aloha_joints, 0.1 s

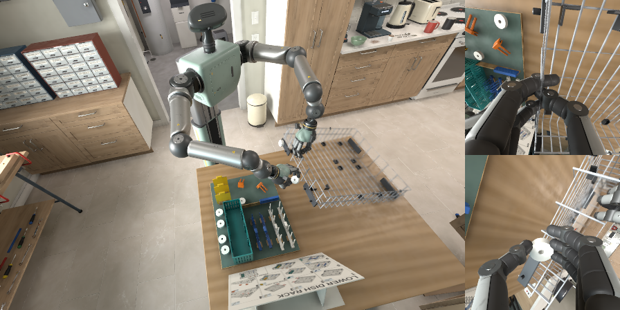R joints 77 47 -81 78 -50 17 36, 691 -172 182, 29 64 -72, -6 76 65, 24, tips 0 -24 145, 23 15 146, 0 18 147, -23 19 147. L joints 98 5 -104 59 -66 23 23, 655 -43 209, 2 -32 -95, 59 77 -24, 0, tips 0 -3 140, 23 13 136, 0 -12 148, -23 3 144. Torso joints 833. Base. Camera 914 -732 1014, -49 45 -75, 75 66 -10
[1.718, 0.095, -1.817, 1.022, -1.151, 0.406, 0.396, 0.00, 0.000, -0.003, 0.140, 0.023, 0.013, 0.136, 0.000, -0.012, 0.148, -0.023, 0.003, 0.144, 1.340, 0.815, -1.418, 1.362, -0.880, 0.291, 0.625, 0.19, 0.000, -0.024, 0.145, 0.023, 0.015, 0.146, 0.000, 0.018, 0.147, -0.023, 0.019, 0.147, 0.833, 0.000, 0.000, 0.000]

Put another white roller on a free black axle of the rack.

[1.721, 0.097, -1.815, 1.027, -1.153, 0.407, 0.398, 0.00, 0.000, -0.028, 0.120, 0.023, 0.018, 0.132, 0.000, 0.016, 0.134, -0.023, 0.010, 0.140, 1.249, 0.816, -1.318, 1.327, -0.827, 0.293, 0.853, 0.08, 0.000, -0.016, 0.143, 0.023, 0.014, 0.145, 0.000, 0.014, 0.146, -0.023, 0.013, 0.145, 0.833, 0.000, 0.000, 0.000]
